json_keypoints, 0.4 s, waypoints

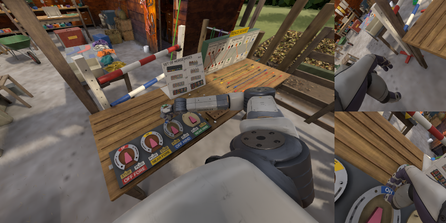R 497 -302 911, -9 4 -99, 100 0 -9, 14, tips 15 31 124, 21 60 125, 4 59 125, -13 53 122, -28 55 109. L 530 399 1147, 0 0 -100, -94 34 0, 67, tips 15 -6 124, 24 -87 126, 6 -88 125, -10 -41 66, -22 -39 60. Base. Camera 116 -44 1523, 55 -37 -75, -55 -83 0
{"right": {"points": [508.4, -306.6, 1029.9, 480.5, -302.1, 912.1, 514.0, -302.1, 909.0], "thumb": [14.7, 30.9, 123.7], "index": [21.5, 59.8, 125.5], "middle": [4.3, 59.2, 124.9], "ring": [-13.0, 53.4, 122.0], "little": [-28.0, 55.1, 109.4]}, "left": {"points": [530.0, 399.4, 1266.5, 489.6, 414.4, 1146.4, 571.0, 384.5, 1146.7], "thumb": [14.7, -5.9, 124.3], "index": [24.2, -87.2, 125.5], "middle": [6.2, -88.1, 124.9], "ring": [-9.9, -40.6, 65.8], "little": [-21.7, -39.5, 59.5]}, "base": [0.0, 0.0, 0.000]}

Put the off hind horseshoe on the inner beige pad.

{"right": {"points": [508.7, -307.3, 1019.2, 486.9, -302.1, 900.9, 506.8, -302.0, 898.9], "thumb": [20.9, 73.9, 99.7], "index": [19.5, 31.5, 111.4], "middle": [5.0, 43.2, 116.9], "ring": [-12.0, 50.9, 120.8], "little": [-27.9, 55.1, 109.4]}, "left": {"points": [529.6, 399.6, 1266.6, 489.3, 414.5, 1146.5, 570.7, 384.6, 1146.8], "thumb": [14.8, -6.0, 124.4], "index": [24.1, -87.2, 125.5], "middle": [6.3, -87.9, 124.9], "ring": [-9.9, -40.6, 65.6], "little": [-21.0, -39.4, 59.0]}, "base": [0.0, -0.1, 0.000]}
